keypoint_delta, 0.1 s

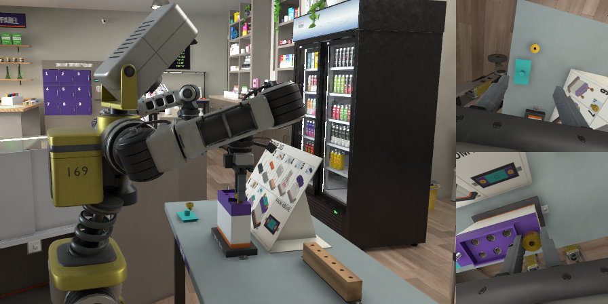R 36 312 1189, 0 100 0, 18 0 -98, 26. L -131 257 1562, 0 100 0, 97 0 24, 72. Base. Camera 479, 0 16 99, 100 -1 0

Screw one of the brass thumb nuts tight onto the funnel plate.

R499500500519500489481500511 L500500500 B500500500
